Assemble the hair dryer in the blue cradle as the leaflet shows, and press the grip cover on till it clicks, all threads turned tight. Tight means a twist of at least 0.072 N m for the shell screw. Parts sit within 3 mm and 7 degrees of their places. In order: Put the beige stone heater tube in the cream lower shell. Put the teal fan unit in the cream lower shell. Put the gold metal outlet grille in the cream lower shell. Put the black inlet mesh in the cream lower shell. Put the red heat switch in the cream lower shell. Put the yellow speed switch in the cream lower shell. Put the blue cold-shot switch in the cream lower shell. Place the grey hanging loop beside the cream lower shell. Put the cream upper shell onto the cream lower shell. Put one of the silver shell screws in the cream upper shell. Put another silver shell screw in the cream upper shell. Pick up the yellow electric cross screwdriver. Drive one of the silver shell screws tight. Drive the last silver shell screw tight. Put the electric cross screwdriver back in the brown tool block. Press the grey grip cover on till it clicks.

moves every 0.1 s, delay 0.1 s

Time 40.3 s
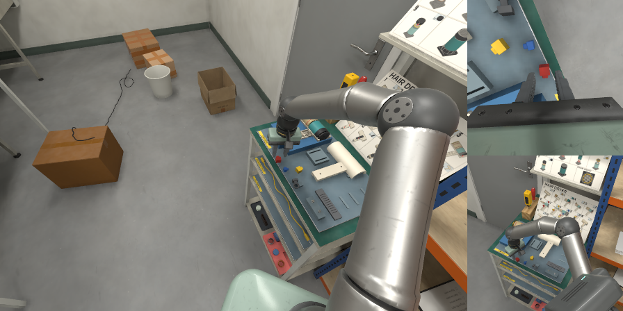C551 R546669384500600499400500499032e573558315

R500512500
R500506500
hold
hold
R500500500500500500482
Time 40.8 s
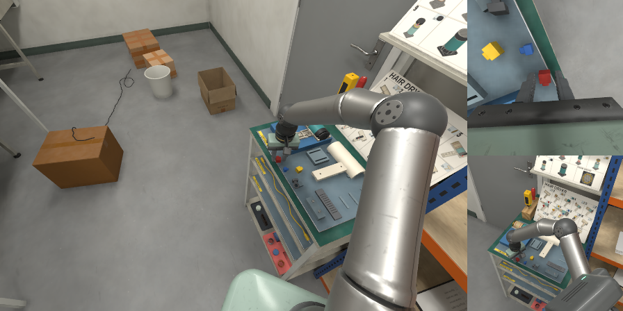C551 R546674384500600500400500499032e573561317

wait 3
R500500500500500500495
hold
hold
R503491503500499500500
R506482507500498500500
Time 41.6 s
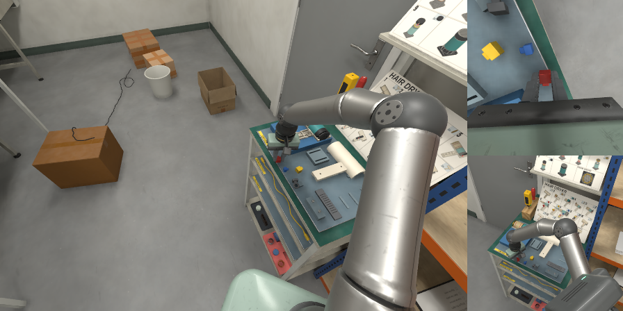C551 R546674384500600499400500499019e573561317

R514478516500496500500
R521478525500493500500
R526481530500490500500
R528484532500489500500
R529488534500489500500e509526511
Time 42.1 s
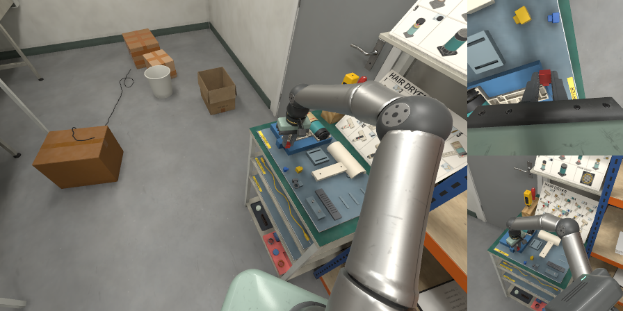C551 R557662396500600500401500486019e576563317

R529492535500489500500
R529498534500489500500
R525503530501490500500
R517509520501494499500
R509512510
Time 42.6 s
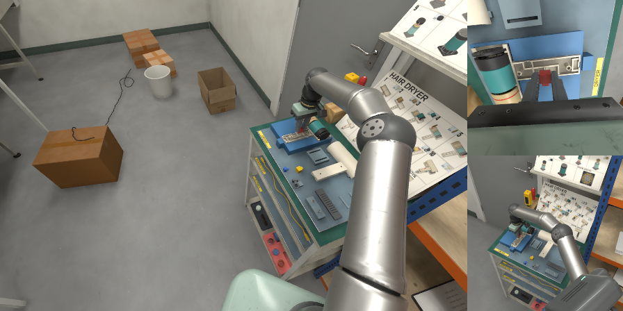C551 R571660413499600499406499466019e578580325

R502508504
R501503501
hold
R500500500500499500500
hold
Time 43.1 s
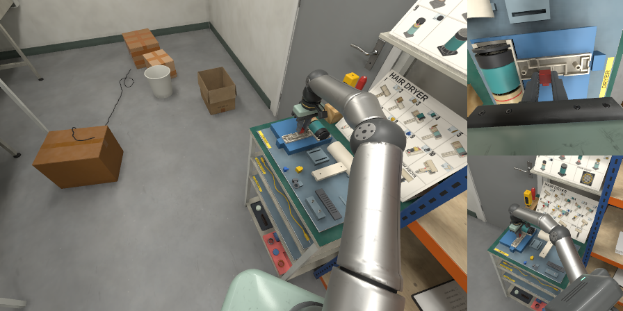C551 R573663415500600500406500466019e577584327

R500500500500500500500
hold
R500502499
R500504499500499500500
R500505499
R500505500
